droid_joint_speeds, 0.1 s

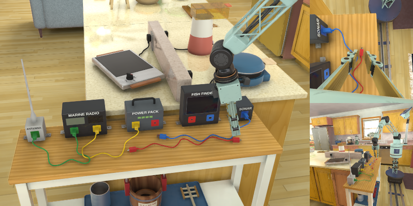R joints 31 54 90 -6 50 166, 684 -425 71, -25 5 -97, 20 98 0, 28. Torso joints 236. Base. Camera 1235 668 916, -16 -83 -53, -98 19 1

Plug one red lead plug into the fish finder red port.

[0.00, 0.04, -0.01, 0.00, -0.03, 0.00, 0.84, 0.000, 0.000, 0.000, 0.00]
